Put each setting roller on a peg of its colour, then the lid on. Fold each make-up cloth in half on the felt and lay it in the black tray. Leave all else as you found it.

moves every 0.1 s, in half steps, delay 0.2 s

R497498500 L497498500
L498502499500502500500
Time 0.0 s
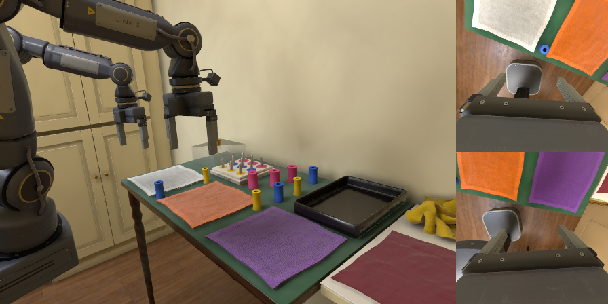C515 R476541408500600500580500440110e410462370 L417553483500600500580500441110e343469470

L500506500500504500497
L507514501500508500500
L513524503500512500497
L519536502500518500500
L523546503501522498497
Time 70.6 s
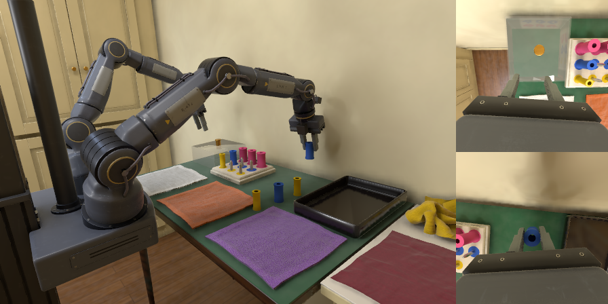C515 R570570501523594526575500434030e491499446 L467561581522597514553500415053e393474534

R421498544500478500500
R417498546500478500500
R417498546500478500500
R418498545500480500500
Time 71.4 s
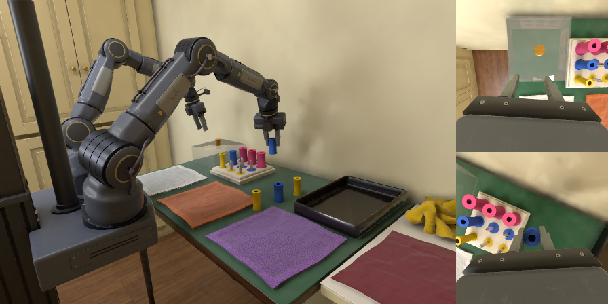C515 R536569522513594532592500461030e476486450 L467561581522597514553500415053e393474534

R418500545500480500500
R428500539500482500500
R438498533500482500500
R457500522502486501500
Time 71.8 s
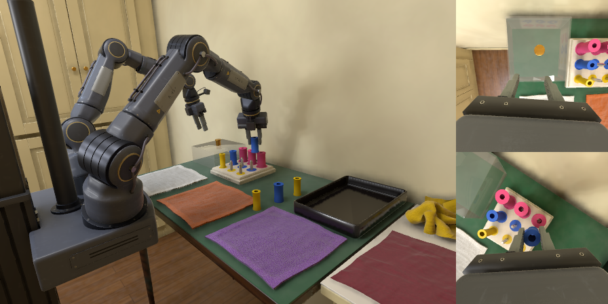C515 R519569531509594533597500475030e471484453 L467561581522597514553500415053e393474534

R472504513502490501500
R480512509
R484518508
R489520504
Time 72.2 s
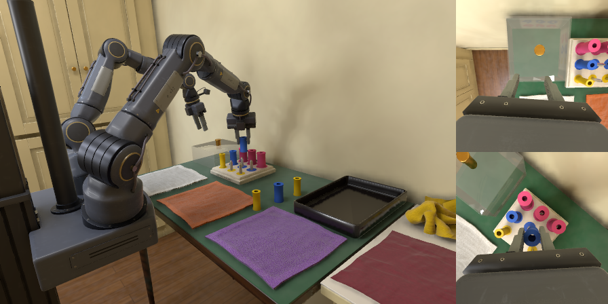C515 R512569536506594534599500484030e470484454 L467561581522597514553500415053e393474534

R496516502
R498508499
hold
hold
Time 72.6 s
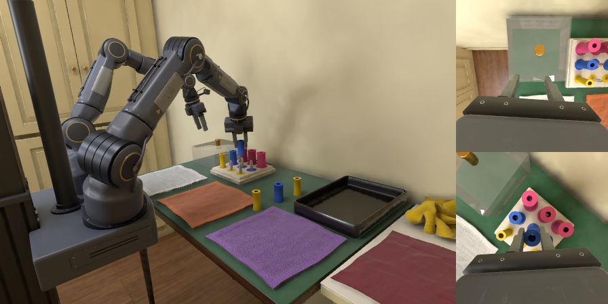C515 R509574537505594534599500485030e470485456 L467561581522597514553500415053e393474534

hold
R500502497
R500506497
R500510497
R501510498
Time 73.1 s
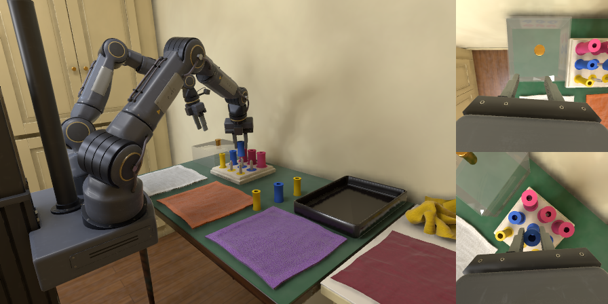C515 R509574537505594534599500485030e470485456 L467561581522597514553500415053e393474534

R501510498
R500510497
R500510497e497504510
R500510497e497506510
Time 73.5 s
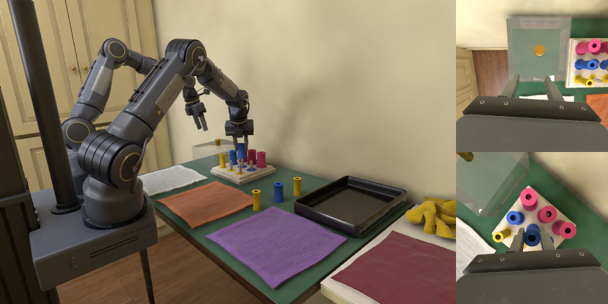C515 R510577537505594534599500485030e471486457 L467561581522597514553500415053e393474534

R498508499e499506507
R497510498e503508505
R500508497e503508505
R500510497e503508505
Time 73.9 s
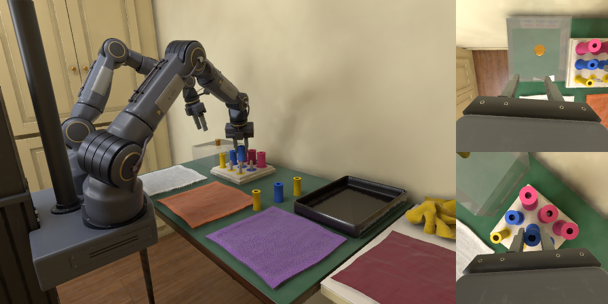C515 R510579537505594534599500485030e470487458 L467561581522597514553500415053e393474534

R500510497e503508505
R498510499498500499500e505508504
R500510497e505508504
R500508497e503506505
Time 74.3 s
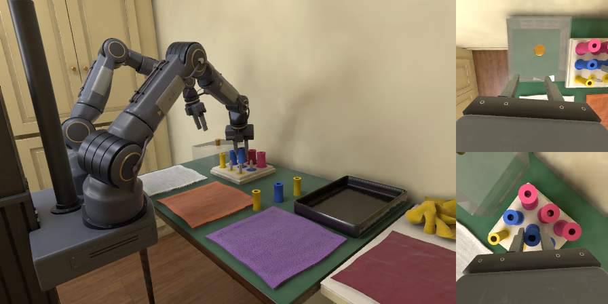C515 R510582537505594534599500485030e471488458 L467561581522597514553500415053e393474534

R500508497
R500510497
R500510497
R500510497
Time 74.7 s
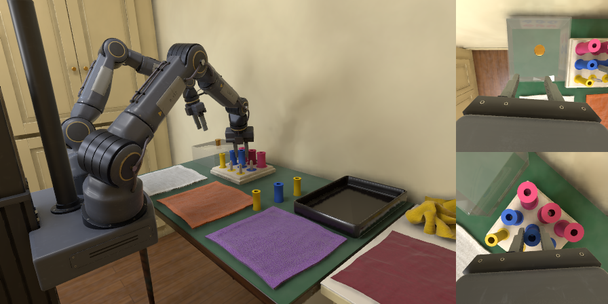C515 R510584537506594534599500485030e471489459 L467561581522597514553500415053e393474534

R500506497
R500506497
R500504497
R500504497
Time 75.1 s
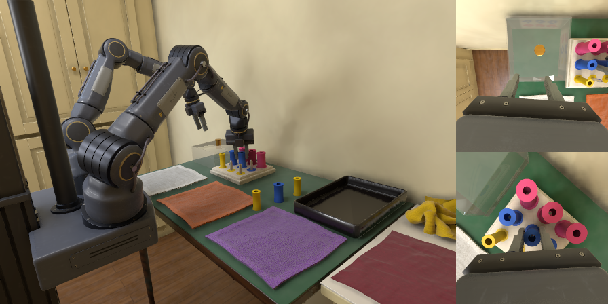C515 R510586537506594534599500485030e472490460 L467561581522597514553500415053e393474534

R500502497
R500504497
hold
R500498497
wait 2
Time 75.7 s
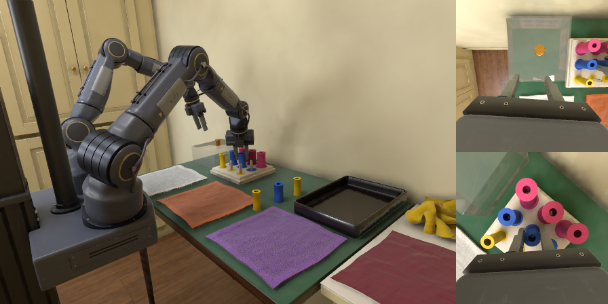C515 R510587537506594534599500485030e472490460 L467561581522597514553500415053e393474534

hold
hold
hold
R500498497500500500512
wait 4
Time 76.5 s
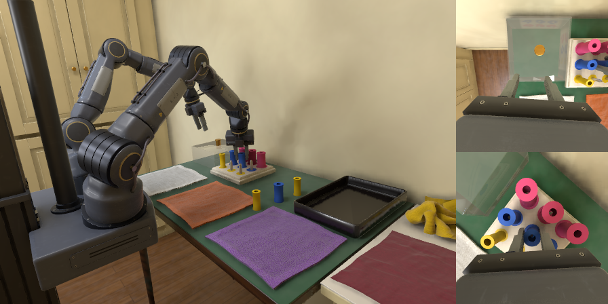C515 R510587537506594534599500485030e472490460 L467561581522597514553500415053e393474534

hold
R498494499
R498488499
R498476499
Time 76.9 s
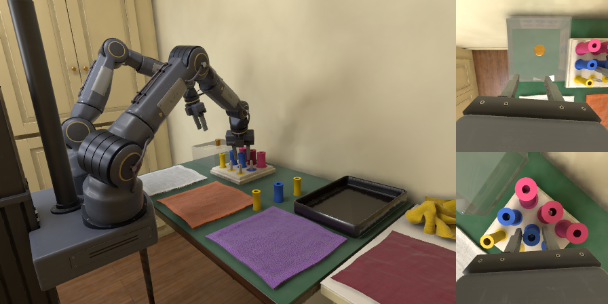C515 R510587537506594534599500485042e472490460 L467561581522597514553500415053e393474534

R498460499
R499448494
R503448487
R508458471
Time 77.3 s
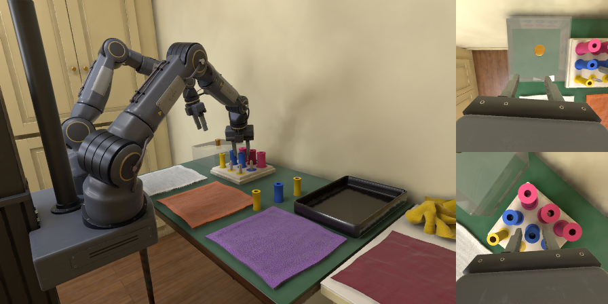C515 R510580537506594534599500485042e471488459 L467561581522597514553500415053e393474534

R516474451
R522492433
R526500419
R529500413502500501503
